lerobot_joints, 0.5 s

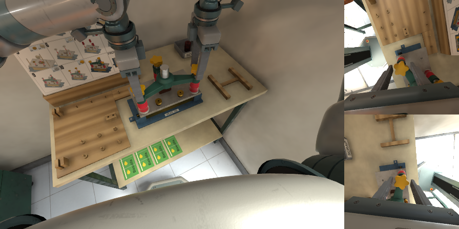R joints 110 42 -99 119 104 -87 167, 515 -187 189, 0 0 -100, -100 3 0, 63. L joints 91 21 -75 120 98 -103 -165, 459 35 188, 0 0 -100, 100 9 0, 63. Torso joints 689. Base. Camera 123 -14 549, 51 -10 -85, -20 -98 0
{"right_j1.pos": 109.5, "right_j2.pos": 42.0, "right_j3.pos": -99.5, "right_j4.pos": 118.7, "right_j5.pos": 104.2, "right_j6.pos": -86.6, "right_j7.pos": 166.5, "right_grip.pos": 49, "left_j1.pos": 90.9, "left_j2.pos": 20.8, "left_j3.pos": -74.9, "left_j4.pos": 120.2, "left_j5.pos": 98.4, "left_j6.pos": -102.9, "left_j7.pos": -164.6, "left_grip.pos": 49, "t1.pos": 688.9, "forward.pos": 0.0, "left.pos": 0.0, "turn_left.pos": 0.0}

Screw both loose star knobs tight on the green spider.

{"right_j1.pos": 105.6, "right_j2.pos": 42.5, "right_j3.pos": -94.6, "right_j4.pos": 118.8, "right_j5.pos": 102.7, "right_j6.pos": -89.8, "right_j7.pos": 105.6, "right_grip.pos": 49, "left_j1.pos": 95.9, "left_j2.pos": 21.6, "left_j3.pos": -81.2, "left_j4.pos": 120.1, "left_j5.pos": 100.3, "left_j6.pos": -96.8, "left_j7.pos": -110.5, "left_grip.pos": 49, "t1.pos": 687.8, "forward.pos": -0.1, "left.pos": 0.0, "turn_left.pos": 0.0}
